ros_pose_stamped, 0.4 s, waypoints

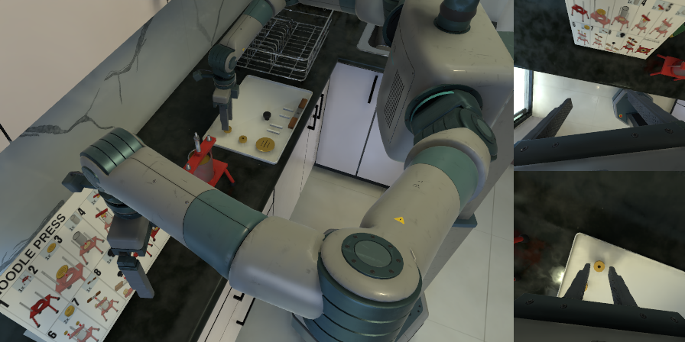R 558 -276 909, 1 0 -100, -14 -99 0, 42. L 600 412 1230, 0 0 -100, 0 -100 0, 128. Camera 397 749 1891, 3 -64 -77, -100 -6 0
right_pose: {position: {x: 0.5576, y: -0.2761, z: 0.9093}, orientation: {x: 0.998, y: -0.068, z: 0.003, w: 0.000}}
right_gripper: {position: 0.0424}
left_pose: {position: {x: 0.5997, y: 0.4118, z: 1.2304}, orientation: {x: -1.000, y: 0.000, z: 0.001, w: 0.000}}
left_gripper: {position: 0.1280}

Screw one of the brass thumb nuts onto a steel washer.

right_pose: {position: {x: 0.5577, y: -0.2760, z: 0.8779}, orientation: {x: 0.998, y: -0.068, z: 0.003, w: 0.000}}
left_pose: {position: {x: 0.5995, y: 0.4118, z: 1.2304}, orientation: {x: -1.000, y: 0.000, z: 0.001, w: 0.000}}
